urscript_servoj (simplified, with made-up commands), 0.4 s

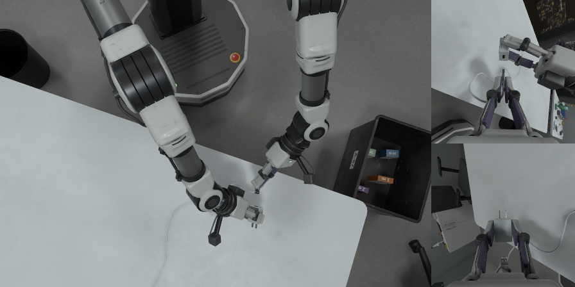R joints 108 -3 68 82 -23 -26, 780 -137 111, 53 40 -75, -50 -57 -65, 33. L joints 108 -20 71 102 -40 111, 704 -81 128, 35 -72 -60, -18 -68 71, 5. Torso joints 639. Camera 663 -208 1108, -11 7 -99, 44 90 1
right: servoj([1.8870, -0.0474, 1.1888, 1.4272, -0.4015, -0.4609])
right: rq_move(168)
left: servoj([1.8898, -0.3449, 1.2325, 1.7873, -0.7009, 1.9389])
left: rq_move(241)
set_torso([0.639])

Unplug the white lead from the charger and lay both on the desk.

right: servoj([1.8862, 0.0001, 1.1752, 1.1588, -0.3623, -0.2874])
right: rq_move(255)
left: servoj([1.8660, -0.3434, 1.1990, 1.7509, -0.6600, 1.8412])
left: rq_move(255)
